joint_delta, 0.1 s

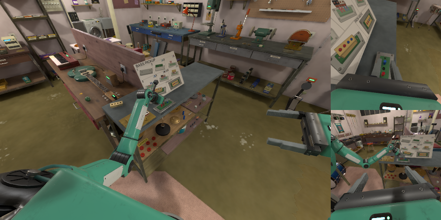R joints 26 27 10 125 -78 91 -32, 475 -199 1156, 17 95 -26, 98 -15 10, 110. L joints 31 8 3 87 -149 69 -26, 785 266 919, 75 -33 -58, -41 -91 0, 26. Torso joints 642. Base. Camera 134 27 1445, 69 25 -68, 34 -94 0

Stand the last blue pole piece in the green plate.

L449519524596520548512500 B500500500
